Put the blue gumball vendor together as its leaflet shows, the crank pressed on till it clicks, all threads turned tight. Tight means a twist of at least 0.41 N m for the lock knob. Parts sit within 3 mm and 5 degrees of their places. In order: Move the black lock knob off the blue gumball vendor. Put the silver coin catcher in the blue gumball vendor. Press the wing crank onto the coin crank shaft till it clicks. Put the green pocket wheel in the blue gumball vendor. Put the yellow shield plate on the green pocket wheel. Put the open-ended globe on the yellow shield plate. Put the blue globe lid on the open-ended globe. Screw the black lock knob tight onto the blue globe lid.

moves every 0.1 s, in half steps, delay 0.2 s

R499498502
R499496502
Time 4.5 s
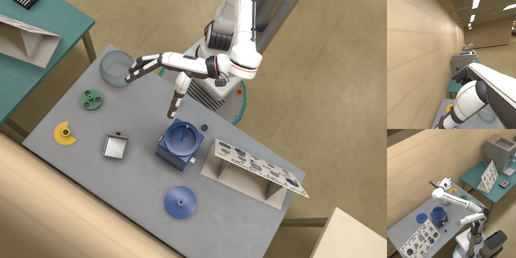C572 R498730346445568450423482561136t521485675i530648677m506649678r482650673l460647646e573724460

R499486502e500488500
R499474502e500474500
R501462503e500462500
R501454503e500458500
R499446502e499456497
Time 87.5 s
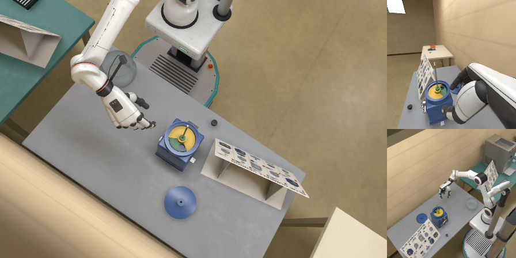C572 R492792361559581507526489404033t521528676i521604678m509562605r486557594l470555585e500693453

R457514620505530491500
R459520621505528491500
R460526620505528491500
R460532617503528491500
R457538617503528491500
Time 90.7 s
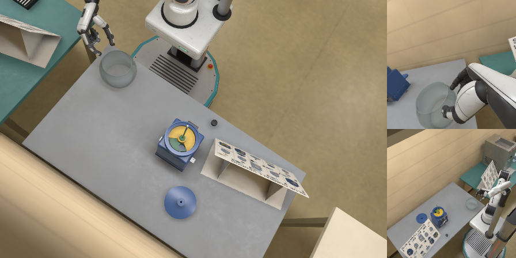C572 R443842448555564446430500429039t521525678i521609678m509561607r486557594l470555585e466709499

Rt499437473i508558473m497612533r493601553l490572561
Rt500461476i505535479m499589506r496617517l485620516
Rt500482485i503514489m501544491r501581489l487600482
Rm501518492r503532486l496550468
Rt501497495m500510495r502508494l500513486
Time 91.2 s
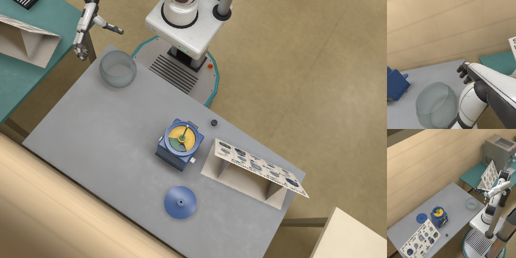C572 R443842448554564446430500429136t521451654i529683649m505675653r480678649l456666630e466709499

Rl501505493
Rt500500499i500499501m500500501r500501500l501502498
R511512488500502500500t500505504i500495506m500495506r500496505l502497504
R523530470
R530538460t500505504i500495506m500494506r500495506
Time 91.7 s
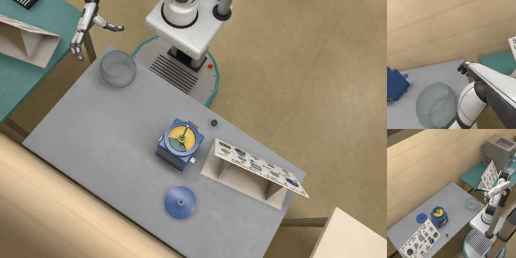C572 R443843447554564446429500429136t521449650i530683649m506683651r482685645l456679616e466709499

R529536464t500505503i500494505m500495505r500495505l501497504
R526530470r500495505l501497504
R525526474t499500500i500498501m500499500l501496504
R525526477t500504503i500496503m500497501
R524524478t500501502i500500501m500499501
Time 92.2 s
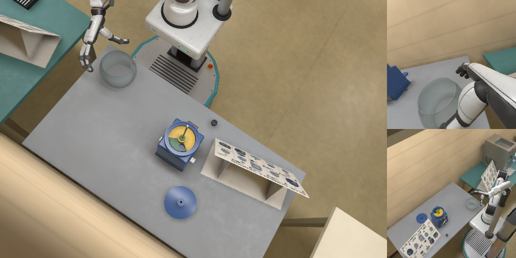C572 R451852438555564446429500429136t521456655i529675657m506676658r482677653l458673624e460715495

R524524478t501504502i500498501m500498501
R522524480t500499500i501502499m500501500l501499502
R517518485t500499500
Rl500500501
Rl500501499
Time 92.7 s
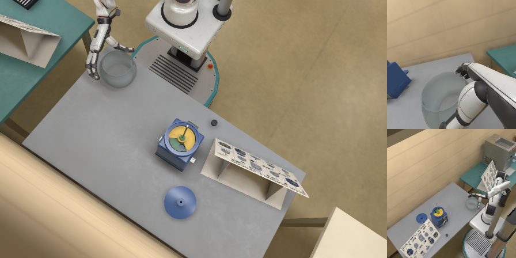C572 R456859433554564446429500429136t522457657i530675658m506675659r482676653l459671627e456719492

hold
Ri500499501m500499501r500499501l501498502
Ri500493506m500494506r500494506l502492508
Ri500487510m500488510r500488510l501488511
Ri500487510m500487510r500487510l501488510
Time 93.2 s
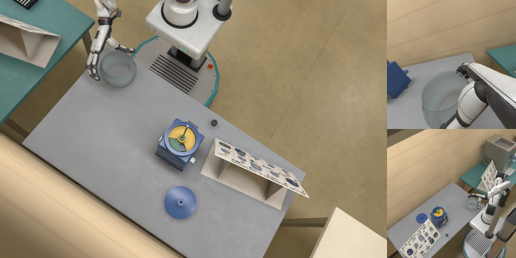C572 R456859433554564446429500429136t521457657i530671662m506672663r482673657l460666631e456719492

Ri500488509m500487509r500487509l500488509
Ri500489508m500488508r500488508l500491506
R503500500t500507505i499499500m500499499r500497502l500500501
Rt501520512i499494500m500499497
Rt502532516i498487501m500496497
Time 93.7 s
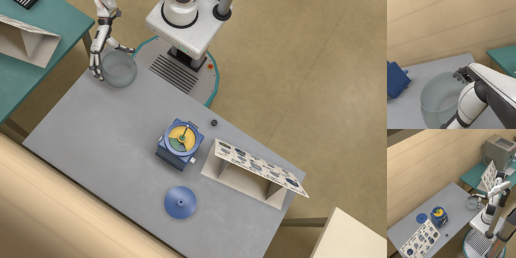C572 R456859433554564446429500429136t522458659i530659671m506660672r482657669l460653641e456719492

R501500499t500528511i499484504m500491501
Rt500521507i499476508m500485506r500499501l500499501
Rt499528507i499476508m500485506r500493504l500494504
Rt499531507i499475508m500485506r500492505l500492506
Rt500534507i499475507m500485504r500492504l500493505
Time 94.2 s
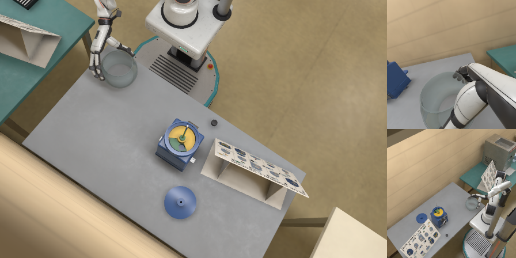C572 R456859433554564445429499430136t522470668i531654673m506656673r482654670l460651643e456719492

Rm500484504
Ri498473507m500483504r500493502
hold
Rt497530506i498471508m500481504r500492502
hold
Rt496529505i498471507r501492502
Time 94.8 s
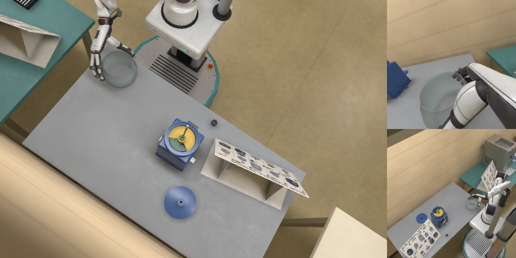C572 R456859433553564445429499430136t524472669i531655674m506657675r482651672l460646646e456719492

hold
Rt495528505r501492502
R501484499
R501456499
R496430490501496499500t495526505r501491502
R490418479501490499500
R488408463499486499500
R495396448499482499500
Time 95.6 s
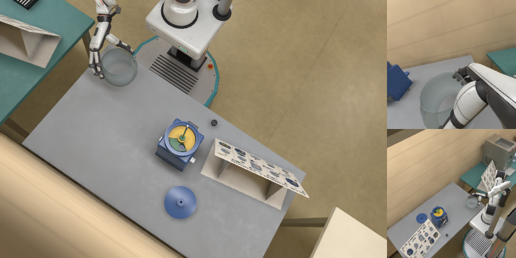C572 R455846431555565448431500428136t522472669i531655674m506657675r482651673l460646646e465708489

R507394438499482499500
R517394433499484499500t496525505r502490503
R527396432499486499500
R534402430496488499500
R539404427496488499500t496524505i498473507m501483503
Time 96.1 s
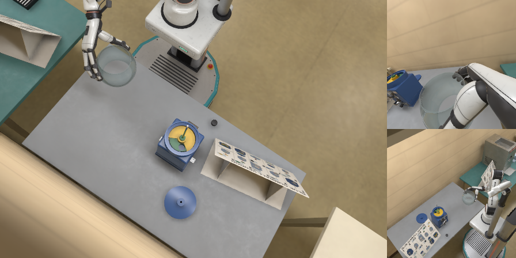C572 R457821417562565457442501418136t522471669i531655674m506656675r482650673l460646646e487692479

R541408428497488497500
R545410427497488497500
R548412427496490499500t497523504i498474506r501490502
R551414424497490500500t497521504i498476506m501484503
R553414424499490499500t497520504i498477506m501485503
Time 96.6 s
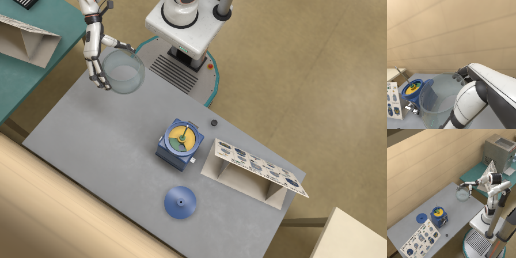C572 R470794395568565465453501412136t522471669i530655674m506656675r482650673l460646646e509685476

R555418425497490497500i498475507r502489502
R556420424496490499500
R559422424496490499500i499475506
R561424425497490500500t497519504i499478506r501490502
R565424424499490499500t497518503i498479505r501491502
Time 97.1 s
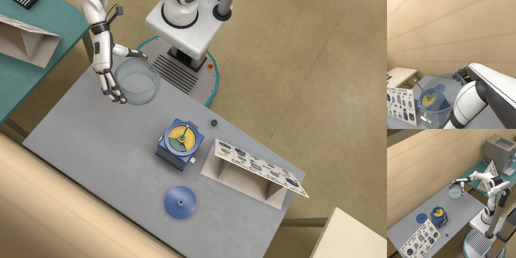C572 R484774376571565472462501407136t522471669i530655674m506656675r482650673l460646646e520683479

R566428422497490497500i498477506
R570432421496488499500
R572438422497488500500t496522505i498474507m501484503r502490502
R575444422497488500500t496525505i498472506m501483502r502489502
R582450420497486497500t496526506i498471507
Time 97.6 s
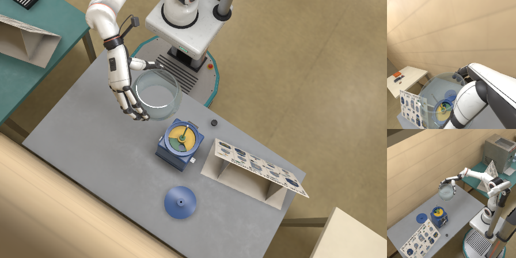C572 R503755355574565481474501403136t522471668i530654674m506656676r482649673l460646646e522683477

R585476429497482497500i498472506
R588508440497478497500t496525505i498473506
R567544462497482497500
R535572486497490497500t496523504i498475506m501485502r502490502
R507586501
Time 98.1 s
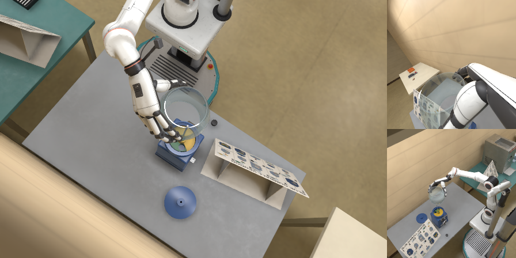C572 R526750338576565495492502400136t523471669i530654674m506655675r482649673l460646646e518685464

R496590504t496522504r501491502
R496590504499502499500
R499590504t495522504
R499586504
R499586504
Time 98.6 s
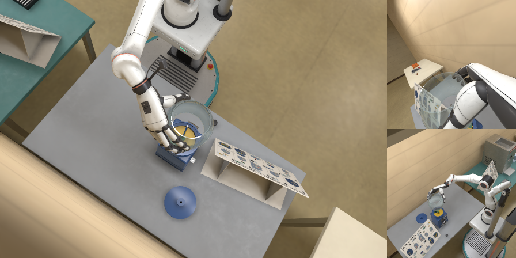C572 R529776337577564496495500400136t523471669i530654674m506656675r482649673l460646646e514688455

R497578503
R499570504
R500546503
R500516503
hold
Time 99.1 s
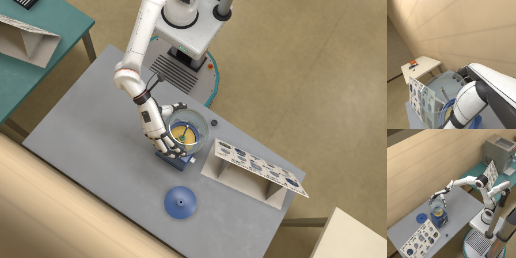C572 R529795337577564496495500400136t523471669i530654674m506656675r482649673l460646646e510693445

hold
hold
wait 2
R497494506
hold
hold
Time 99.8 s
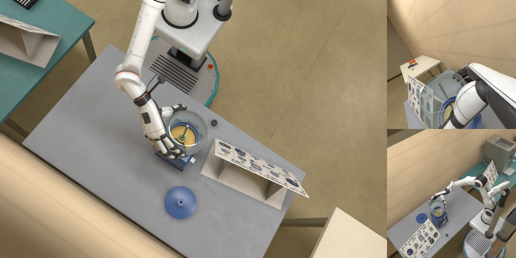C572 R529796337577564496495500400136t523471669i530654674m506656675r482649673l460646646e510693446

hold
R504502501497498506500
R508506500496498513500
R510506498495498514500
R508506500496500513500t495523505i499473507r502491502
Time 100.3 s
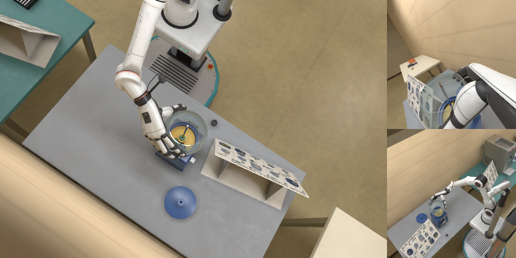C572 R529797337574567496496499400136t523471669i530654674m506656675r482649673l460646646e511693446

R503512500497500509500
R501516501
R503512503
R507510504500500497500t496522504i498476506m501486503r501492502
R511510503500500494500t496520504i498478506
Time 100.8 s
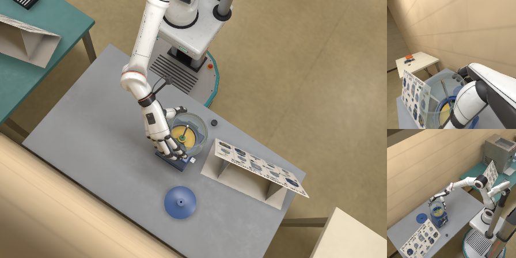C572 R530800336570572494496496400136t522470669i531654674m506655675r483649673l460646646e512692446

R509514503501500493500
R504518501501500490500t496519504i497476506r501492502
R501522501501498487500t500528506i498483505m499488502r500496501
R499524501501498487500
R501524501503500491500
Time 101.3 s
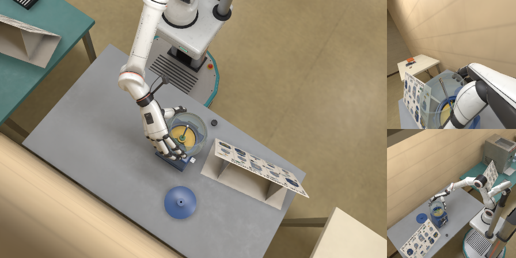C572 R528801336575566493496495400136t524471669i531654674m506656675r482650673l460646646e509694443

hold
R511518500
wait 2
R510512501t502514504i499490503m500494501r500498500
R507508501t499500500i500499500m500500501r500500501
R507506501t499499499i500501500m500501500r500501500l500501499
R507506501t498498498i500501499m500501499r500501499l500502499
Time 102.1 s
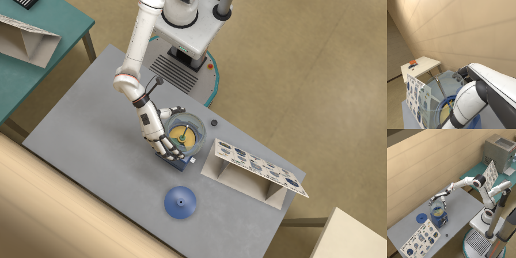C572 R528802337576564494496495400136t528471669i532657673m506658675r482651673l460646646e508696442

Rt500499499i499501499m500502498r500502498l500503498
Rt500499499i500502499m500503498r500503498l500503498
Rt498496495i499509493m500508493r500513492l501510492
Rt498490492i499510491m500510490r500518487l500518486
Rt494486486i499514487m500512488r500522484l498522482
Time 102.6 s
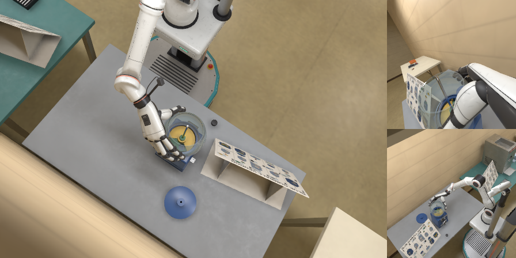C572 R529803336577564494496496400136t527467666i531660671m506661673r482654671l461646646e508696441

Rt494493487m500510491r500512489l497516486
Rt495504494
Rt497506498l498505495
Rl499504495
Rl499504496
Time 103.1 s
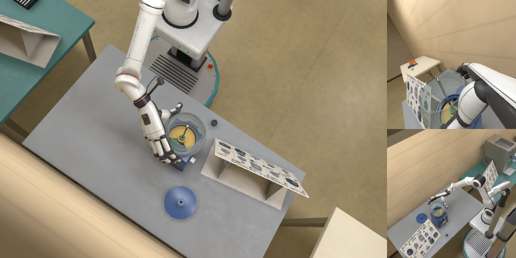C572 R528802337577564494495497400136t519456655i530675658m506676659r482676653l460668630e508695442

Rt501500495
R504508496t502499495
R510510493500498497500t503499495
R514510491503498497500t504498494
hold
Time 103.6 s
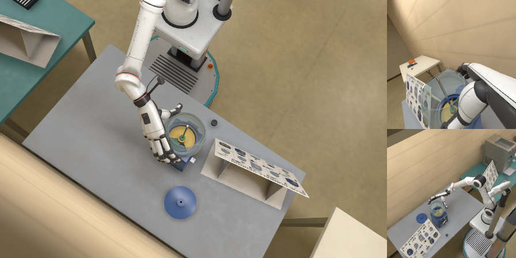C572 R528802337576564495495498400136t518457655i530675658m506676659r482676653l458672626e508695442

R511508494t505500495
Rt506500496
Rt507500496
Rt505500499i499495504m500495504r500496504l501495505
Rt503500500i499489509m500490509r500491509l502490510
Ri500488510m500488510r500488510l501488511
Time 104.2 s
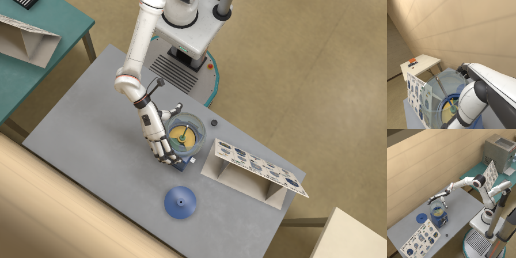C572 R529803337577564497496500400136t519455654i530675658m506676659r482676653l458672626e508696441

Rt501500500i500488509m500488509r500487510l501489509
Rt501500500i500488508m500487508r500487509l500488509
Rt500502502i500499500m500500499r500496503l500497502
Rt500506505i500502498
hold
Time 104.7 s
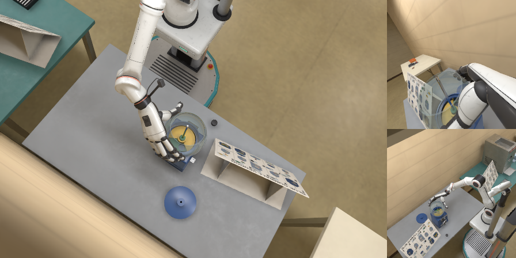C572 R529803336577564497496500400136t521449650i530658671m506658673r482657669l460653642e508696441

Rt500506504i500501499m500501499
hold
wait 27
R506490500
R506476500
R506468500
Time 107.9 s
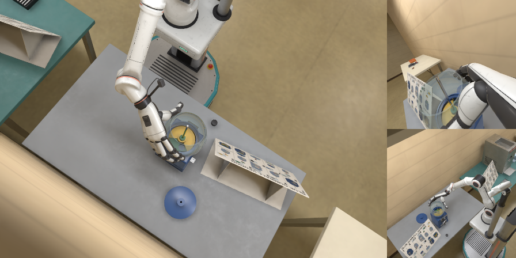C572 R529803336577564497496500400136t521451652i530661669m506662669r482659667l460656640e509696442

R503470503t501505503i500497502m500498502r500497502l500498502
R500480503
Rm500498502
Rt500503502i500498501m500498501r500498501l500498501
R500498503
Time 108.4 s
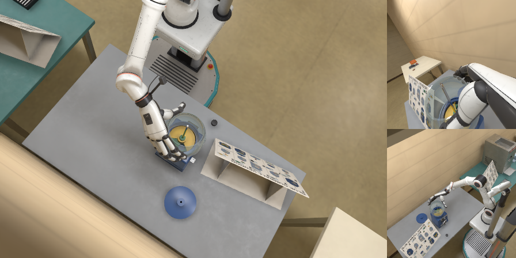C572 R530797336577564496496499400136t521458656i530658670m506661671r482657669l460654641e510694445

Ri500499501
hold
R500500503t501500500i500504498m500504498r500505497l500505497
R500502503t500498498i500513490m500512491r500510492l499513490
R499508504t500496497i500520485m500511490r500521483l499515488
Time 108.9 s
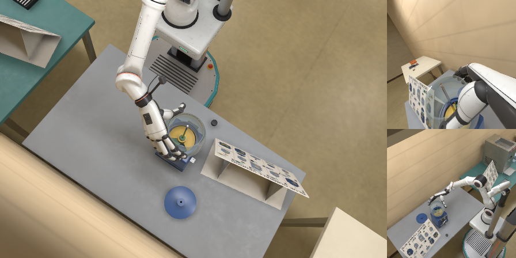C572 R530797336577564496496499400136t521459657i530659670m506662670r482658668l460656640e510694445

R497514506i500514489m500511490l500510491
R497518506t500498498i500508493m500509493r500511490l500507493
R497518506t500499499l499506493
R497514506m500503498l498505495
R497512506
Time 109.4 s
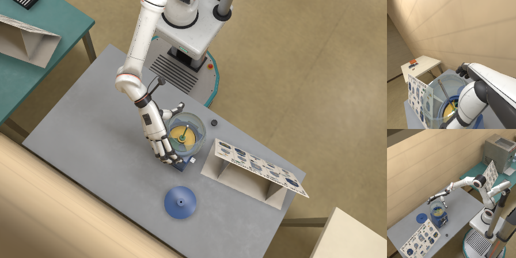C572 R529801337577564496496499400136t522455654i530677656m506678657r482678651l459670627e509695443

hold
Rl500502498
hold
Rt499501501
Rt499500500i500498502m500498502r500499502l501497503
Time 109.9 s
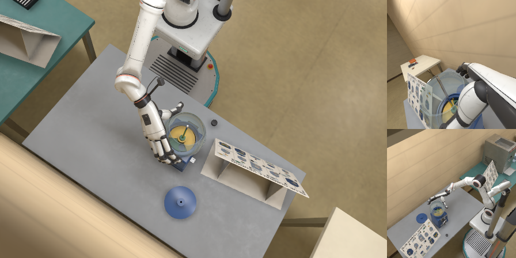C572 R529802337577564496496499400136t522454654i530677655m506678656r482678651l458673624e508695442

Ri500492507m500492507r500493507l502492508
Ri500488511m500488511r500489511l502489510
Ri500488510m500488510r500488510l501491509
Ri500487509m500488509r500487510l500491508
Ri500487508m500487508r500487509l500491507
Rt500502502i500500499m500501499r500495503l500496503
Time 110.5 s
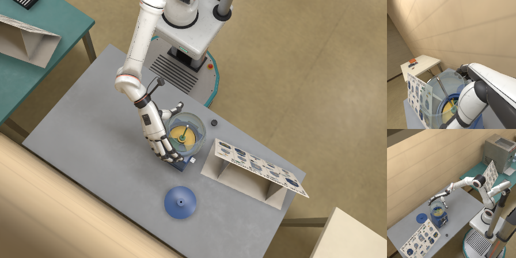C572 R529802337577564496496499400136t522453653i530664667m506665668r482666663l460662635e508695442

Rt500505504i500502498
Rt500510506i500499499m500501498r500501499l500500501
Rt499507504i500497502m500498501r500498501l500498502
hold
Rr500499501
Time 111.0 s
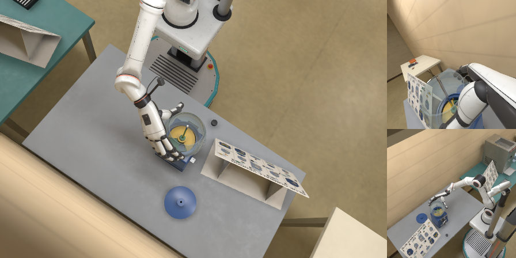C572 R529802338577564496496499400136t522457656i530661669m506662670r482658668l460655641e508695442

hold
hold
Rr500499500
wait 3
R500498500
R497496500
R496494502
R493492502
Rt501505502i499496501
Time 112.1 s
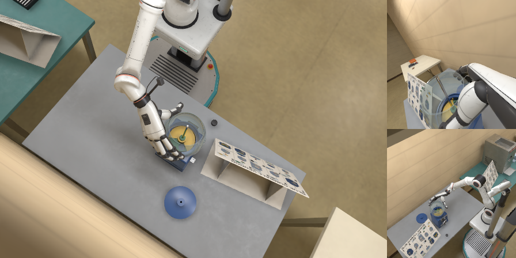C572 R528802337577564496496499400136t522457656i530661669m506662670r482657668l460654642e508695442

hold
Rt501503502i499496501m500497500r500498501
Rt500503502i499496502m500497501
hold
Rt499503502
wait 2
Rt500502501i500498501m500499500
R500500506t501500500i500501500m500501500r500501500
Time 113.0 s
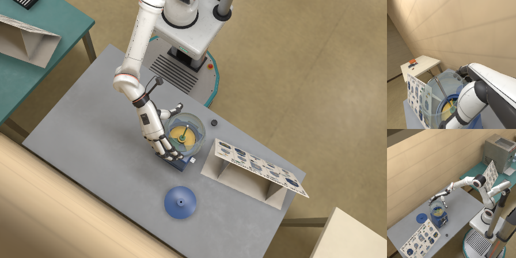C572 R528801337577564496495499400136t522459657i530660670m506661671r482656669l460654642e508695443

R499500507t500499499i500501499m500501499r500501499l500501499
R499500507t500498499i500501499m500502499r500502499l500502498
R497502506t499497498i500502498m500502498r500502498l500503498
Rt500496498i500503498m500503498r500503498l500503498
R497500506t499491494i499510491m500511490r500508493l500509492
Ri499519482m500516486r500520484l500512489
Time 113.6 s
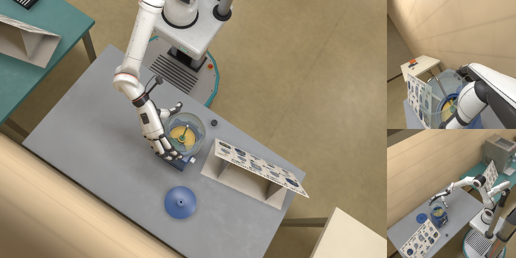C572 R527802338577564496496499400136t522455654i530665667m506665668r482660667l460657639e508695443

R500498506t499494496i500515486m500513488r501517486l498516484
Rt500498499i500508493m500507493r501510491l497512488
R500498503t500501500r500506494
Rt500503501i500499500l498505494
Ri500496504m500497503r500497503l501495505
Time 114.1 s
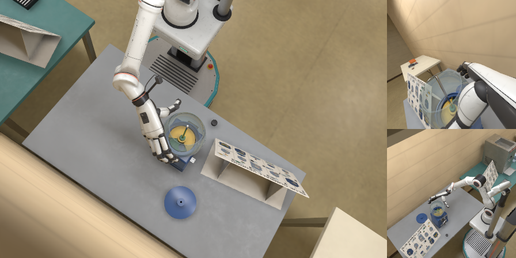C572 R527802338577564496495499400136t522448650i530681652m505680653r482680649l458671626e508695443

R502498504t500508505i500491509m500492509r500489510l502490510
R503498506t500509509i500488511m500488511r500488511l502487512
Rt500513511i500487511m500488511r500488510l500487510
Rt500511509i500487510m500487510r500488509l500494505
Rt500510507i500488509m500488509r500488509l500495503
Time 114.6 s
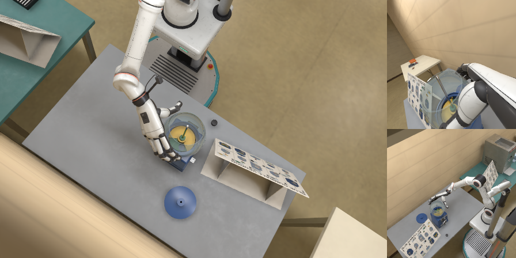C572 R528802339577564496496499400136t521460660i530668664m506669665r482668660l460657639e508695443

Rt500505504i500500499m500488508r500489507l500497502
Rt500504502i500494501m500498498r500498501l500502499
R503500506t501512504i500487503m500495498r500502499
Rt502524508i499481506m500492498
Rt501522507r500497501
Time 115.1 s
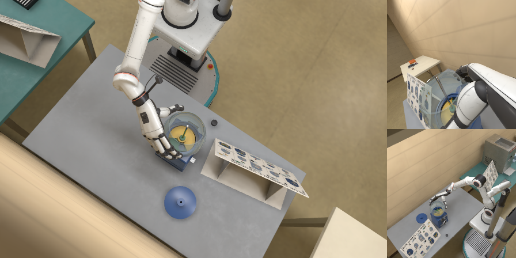C572 R527802338577564495495498400136t522473668i530660669m506660670r482658668l460655641e508695443

Rt501525507i499475509m500486505r500494502l500497502
Rt500530506m500486506l500493505
Ri499475509m500485505l500493505
Rt500531505i499475508m500485504r500498501l500495503
Rt500531506
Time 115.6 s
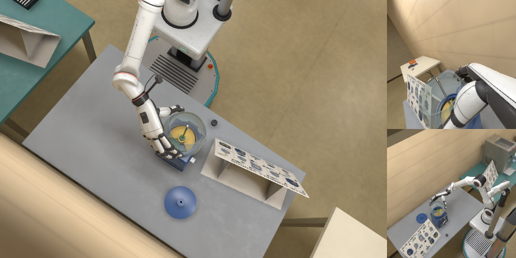C572 R527801338577563495495498400136t522476670i530658671m505658673r482654669l460649644e508695443

Ri499474508r500497501
hold
Rt498529505m501483503r501495501
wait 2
R503498506
R500494503501500499500
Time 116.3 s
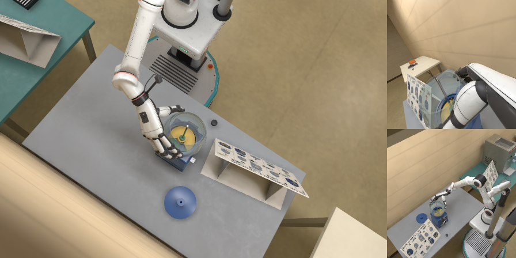C572 R527801338577563495495498400136t523478671i531659672m506659673r482654669l461644648e508695444

R499490501506500497500
R499490501513500493500t497530504
R499492499514500488500
R499496501513500490500
R499496501
